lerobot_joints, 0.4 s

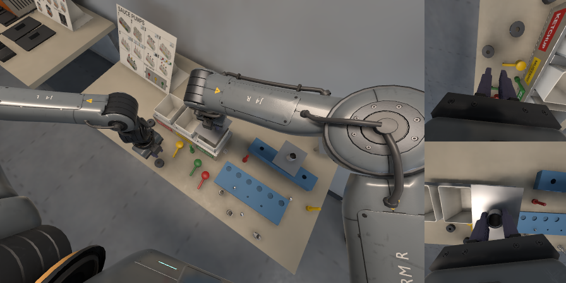R joints 107 -13 -118 77 -63 13 3, 494 110 215, 18 -1 -98, -4 -100 0, 31. L joints 105 62 -127 131 -68 -10 49, 331 300 147, 0 1 -100, 97 -26 0, 20. Torso joints 426. Base. Head 19 69. Camera 213 18 783, 34 12 -93, 32 -95 0
{"right_j1.pos": 107.2, "right_j2.pos": -13.4, "right_j3.pos": -117.7, "right_j4.pos": 76.7, "right_j5.pos": -63.3, "right_j6.pos": 13.2, "right_j7.pos": 3.5, "right_grip.pos": 32, "left_j1.pos": 104.7, "left_j2.pos": 62.2, "left_j3.pos": -126.8, "left_j4.pos": 130.7, "left_j5.pos": -67.5, "left_j6.pos": -10.1, "left_j7.pos": 49.3, "left_grip.pos": 21, "t1.pos": 425.7, "forward.pos": 0.0, "left.pos": 0.0, "turn_left.pos": 0.0, "pan.pos": 18.9, "tilt.pos": 68.6}

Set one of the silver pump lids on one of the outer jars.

{"right_j1.pos": 105.0, "right_j2.pos": -13.5, "right_j3.pos": -118.9, "right_j4.pos": 76.1, "right_j5.pos": -61.8, "right_j6.pos": 11.6, "right_j7.pos": 2.9, "right_grip.pos": 23, "left_j1.pos": 104.7, "left_j2.pos": 62.2, "left_j3.pos": -126.8, "left_j4.pos": 130.7, "left_j5.pos": -67.5, "left_j6.pos": -10.1, "left_j7.pos": 49.4, "left_grip.pos": 21, "t1.pos": 425.8, "forward.pos": 0.0, "left.pos": 0.0, "turn_left.pos": 0.0, "pan.pos": 18.9, "tilt.pos": 68.5}
